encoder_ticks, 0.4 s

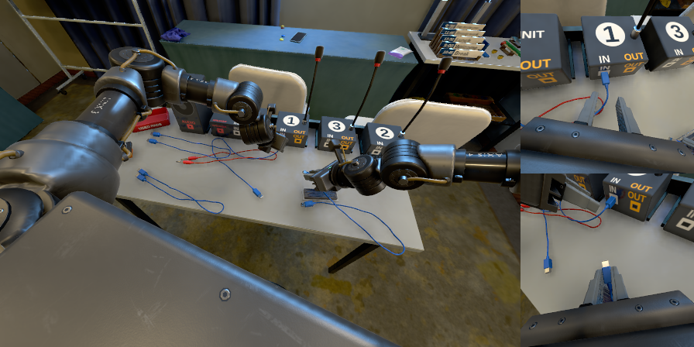R joints 91 16 -120 106 -22 -23 -72, 531 31 67, 34 57 -75, 86 -51 -1, 15. L joints 85 33 -102 108 -57 -42 -33, 608 179 81, 61 -10 -78, -16 -99 0, 33. Torso joints 699. Base. Head 24 54. Camera 117 30 605, 53 23 -81, 40 -92 0
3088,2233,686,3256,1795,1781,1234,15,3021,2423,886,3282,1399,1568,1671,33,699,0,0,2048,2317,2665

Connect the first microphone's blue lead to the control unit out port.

3094,2202,701,3212,1708,1690,1431,0,3004,2526,887,3329,1548,1668,1370,33,697,0,0,2048,2317,2665
